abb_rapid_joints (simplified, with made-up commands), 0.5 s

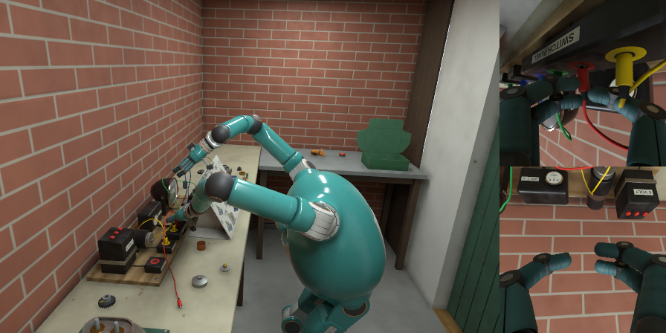R joints 148 49 -92 96 81 -73 -14, 594 -2 328, 74 7 -67, -11 99 -1, 26, tips 0 -22 130, 12 21 131, -12 21 131. L joints 132 39 -120 96 -151 19 -169, 627 -83 77, 58 -57 -59, 70 71 0, 6, tips 0 14 129, 12 -11 131, -12 -7 130. Torso joints 417. Base. Camera 232 1186 752, 6 -95 -31, -100 -7 4
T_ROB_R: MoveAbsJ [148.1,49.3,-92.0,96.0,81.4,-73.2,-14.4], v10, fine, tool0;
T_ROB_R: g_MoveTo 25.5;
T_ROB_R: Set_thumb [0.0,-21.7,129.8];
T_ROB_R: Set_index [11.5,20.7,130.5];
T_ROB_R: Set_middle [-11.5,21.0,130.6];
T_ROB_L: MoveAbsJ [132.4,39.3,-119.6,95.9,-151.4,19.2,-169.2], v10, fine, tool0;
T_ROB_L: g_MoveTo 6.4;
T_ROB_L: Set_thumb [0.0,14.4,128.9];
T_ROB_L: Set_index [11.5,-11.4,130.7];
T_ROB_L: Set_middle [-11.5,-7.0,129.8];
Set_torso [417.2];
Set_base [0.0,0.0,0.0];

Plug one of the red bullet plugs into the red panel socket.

T_ROB_R: MoveAbsJ [148.0,49.3,-92.1,95.8,81.4,-73.0,-14.5], v10, fine, tool0;
T_ROB_R: g_MoveTo 25.1;
T_ROB_R: Set_thumb [0.0,-21.6,129.8];
T_ROB_R: Set_index [11.5,20.3,130.7];
T_ROB_R: Set_middle [-11.5,21.7,130.2];
T_ROB_L: MoveAbsJ [130.2,38.8,-118.6,95.1,-153.0,19.9,-169.1], v30, fine, tool0;
T_ROB_L: g_MoveTo 0.0;
T_ROB_L: Set_thumb [0.0,1.4,121.3];
T_ROB_L: Set_index [11.5,0.7,124.5];
T_ROB_L: Set_middle [-11.5,1.4,125.1];
